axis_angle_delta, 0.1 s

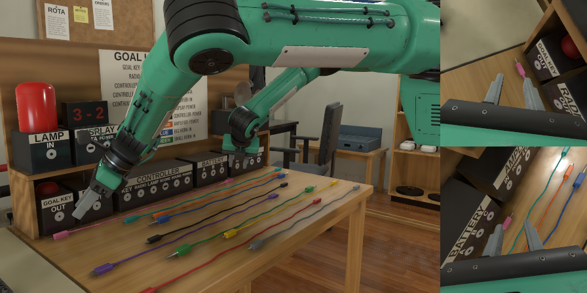R 659 38 77, 46 -46 -75, -79 -61 -11, 36. L 668 589 76, 43 47 -77, 81 -58 10, 35. Base. Camera -57 955 359, 64 -74 -19, -76 -65 0

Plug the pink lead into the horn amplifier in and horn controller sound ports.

right position: 2.3 0.9 -1.5; rotation: -0.07 -0.77 0.64 0.8
left position: 2.4 0.8 -1.4; rotation: 0.10 -0.95 -0.29 0.4
